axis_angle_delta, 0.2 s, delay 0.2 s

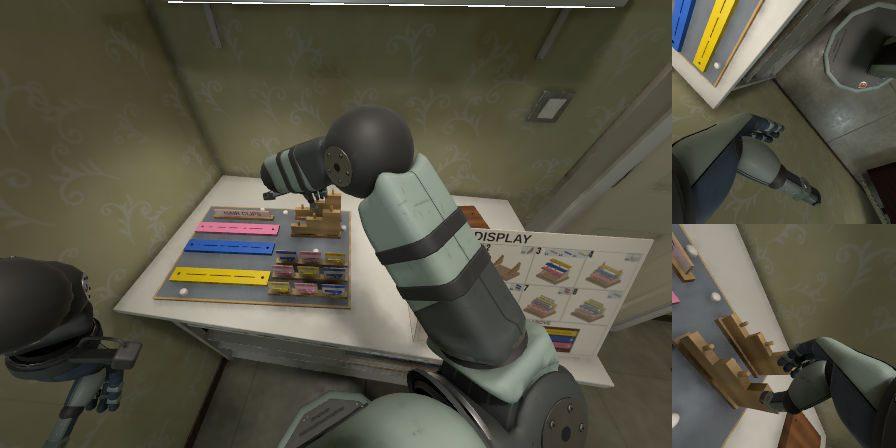R 602 -203 158, -13 -24 -96, 88 -48 0, 40, tips 13 13 104, 18 65 105, 3 66 105, -10 66 102. L 266 250 226, -70 44 -55, -62 0 78, 81, tips 13 10 103, 18 -89 104, 3 -90 105, -11 -90 102. Base. Head -26 47. Camera 127 -33 606, 61 -30 -73, -43 -90 0

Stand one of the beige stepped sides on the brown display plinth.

right position: 0.0 -0.1 -1.0; rotation: -0.41 -0.90 0.10 0.4; gripper: 3.4; thumb: 0.0 0.2 0.0; index: 0.0 -0.3 0.0; middle: 0.0 -0.3 0.0; ring: 0.0 -0.2 0.0
left position: -0.1 0.0 0.0
